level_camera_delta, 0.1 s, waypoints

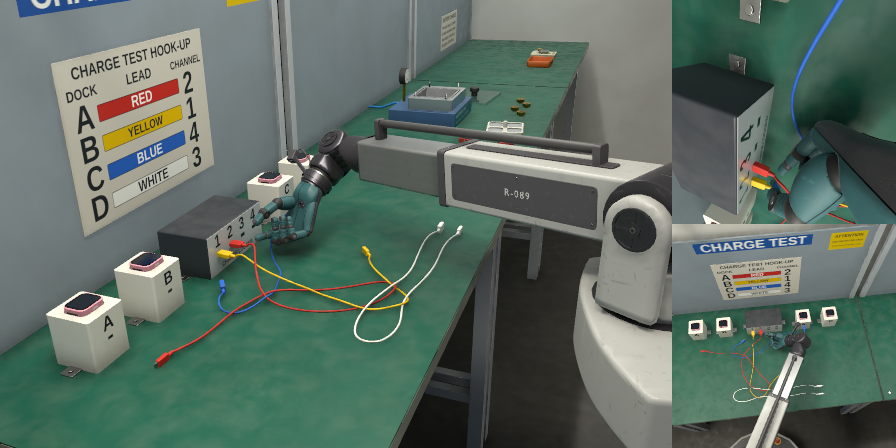R -164 526 1199, -75 2 -67, 2 100 0, 4, tips 15 30 122, 16 64 122, 6 36 86, -9 31 78, -18 32 70. Base. Camera 590, -1 40 92, 100 3 0

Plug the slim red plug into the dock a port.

R516477486499500500502t500498501i500502501m500500501r500500501l501500501 B500500500
